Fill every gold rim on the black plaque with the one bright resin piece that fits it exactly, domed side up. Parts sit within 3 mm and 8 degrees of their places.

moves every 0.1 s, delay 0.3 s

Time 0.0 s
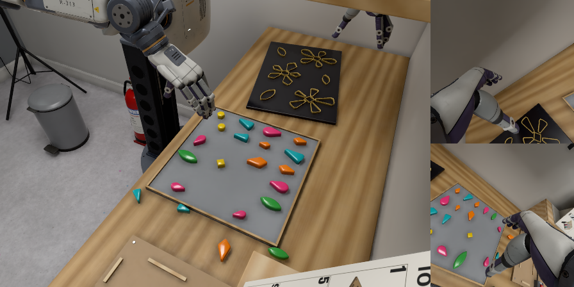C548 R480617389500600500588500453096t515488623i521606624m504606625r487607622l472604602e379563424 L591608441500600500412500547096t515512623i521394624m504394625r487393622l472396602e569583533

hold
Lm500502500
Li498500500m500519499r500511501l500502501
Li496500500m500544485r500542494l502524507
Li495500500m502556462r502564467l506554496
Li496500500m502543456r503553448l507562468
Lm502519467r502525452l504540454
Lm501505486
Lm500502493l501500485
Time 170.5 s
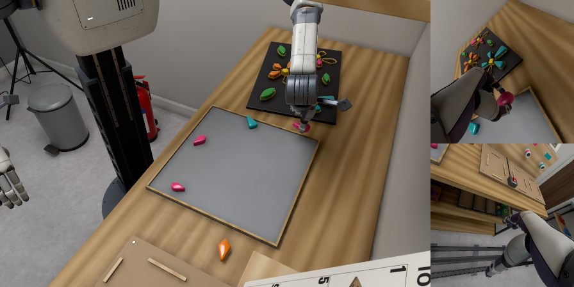C548 R370660365500600500559500419096t515488623i521606624m504606625r487607622l472604602e296557405 L562664420500600500456500410013t515474624i515435625m507456564r490459557l478459552e554582468

L523500552
L524499552
L524500552501499500500
L524500552
L524500552500498500500
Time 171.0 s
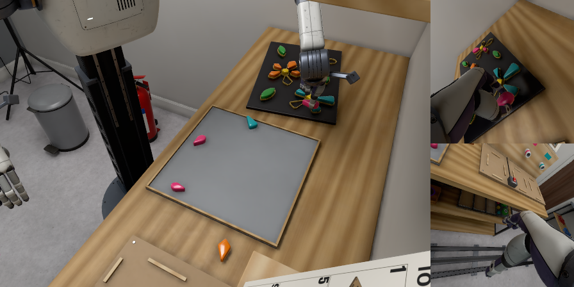C548 R370660365500600500559500419096t515488623i521606624m504606625r487607622l472604602e296557405 L575664446500600500458500409014t515474624i515435625m507455563r490457556l478458551e554576491

L524499552
L523499552
L523500552500499500500
L523500552
L523500552501499500500
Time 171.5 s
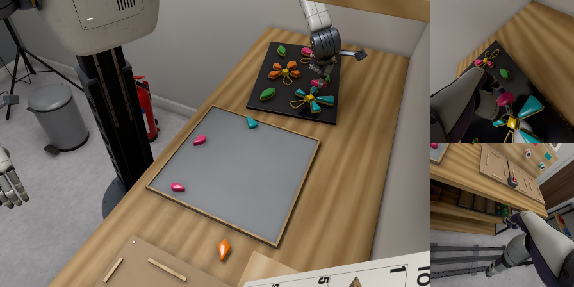C548 R370660365500600500559500419096t515488623i521606624m504606625r487607622l472604602e296557405 L588664473500600500460500408014t515474624i515435625m507455563r489457556l478458551e550570510

L523500551501499499500
L524501552500498499500
L523503551
L522506548500499500500
L519508542500499500500
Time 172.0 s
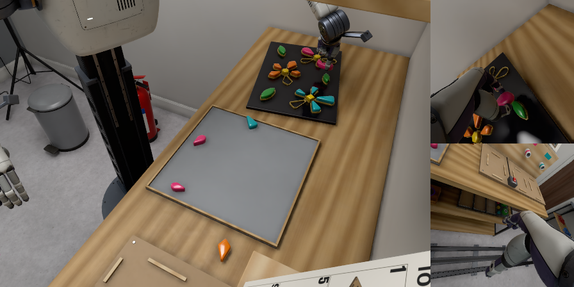C548 R370660365500600500559500419096t515488623i521606624m504606625r487607622l472604602e296557405 L600664500500600500462500407014t515474624i515435625m507455563r489457556l478458551e544565521

L514508531
L509507520
L505504510
hold
L500500500501499500500
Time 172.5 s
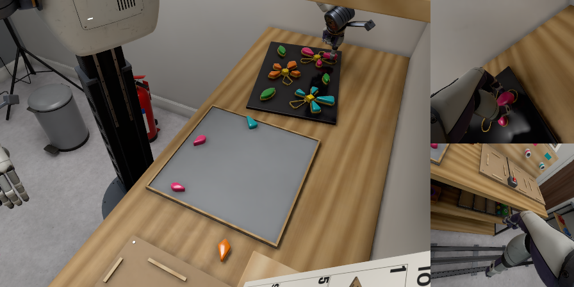C548 R370660365500600500559500419096t515488623i521606624m504606625r487607622l472604602e296557405 L610667520500600500464500407014t515474624i515435625m507455563r489457556l478458551e543565523

hold
hold
hold
L500505500500501500500
L499509500500502501500
